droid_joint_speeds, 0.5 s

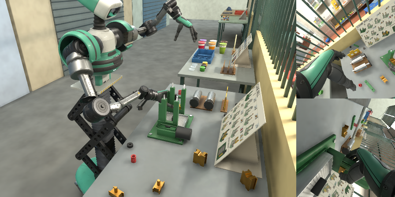R joints 39 30 -81 111 -17 -41 -16, 436 80 84, 92 2 -39, -8 99 -12, 41, tips 15 18 124, 21 75 125, 4 74 125, -12 74 121, -28 77 109. L joints 86 77 -48 122 80 -95 45, 423 300 425, -1 -1 -100, -100 -8 1, 96, tips 15 12 123, 21 -106 124, 4 -106 125, -13 -107 122, -28 -104 102. Torso joints 317. Base. Camera 708 -1060 706, -32 84 -44, 93 36 -1

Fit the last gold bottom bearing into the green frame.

[-0.05, 0.03, -0.01, 0.15, -0.03, -0.11, -0.02, 0.56, -0.001, 0.002, 0.002, 0.000, 0.000, 0.000, 0.000, 0.002, 0.000, 0.000, 0.000, 0.000, 0.000, 0.000, 0.000, -0.07, -0.06, -0.04, -0.01, -0.04, 0.12, -0.07, 0.16, 0.000, -0.024, 0.002, 0.000, 0.025, 0.003, 0.000, 0.026, 0.000, 0.000, 0.026, 0.000, 0.000, 0.018, 0.008, 0.000, 0.000, 0.000, 0.000]
